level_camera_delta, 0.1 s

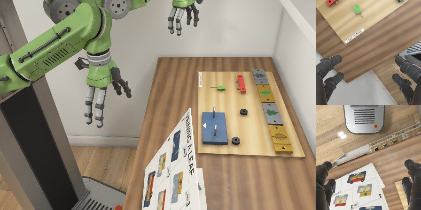R -173 489 646, 0 100 0, 47 0 89, 126, tips 18 -74 147, 18 74 147, -18 74 147, -18 -74 147. L 78 460 1131, 0 100 0, -66 0 -75, 95, tips 18 56 146, 18 -56 147, -18 -56 147, -18 55 147. Base. Camera 755, -4 61 79, 100 7 0

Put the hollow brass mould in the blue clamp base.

R500501500500500500500 L501502500500500500500t500500500i500500500m500500500r500500500
